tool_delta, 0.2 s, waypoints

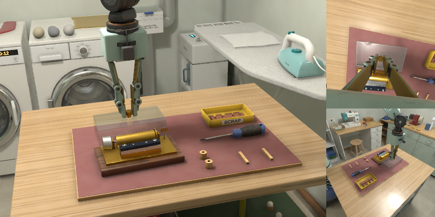R -122 544 1217, 0 100 0, 96 0 28, 21. Camera 652, -1 41 91, 100 3 0

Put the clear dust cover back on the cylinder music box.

R498500461500500500489
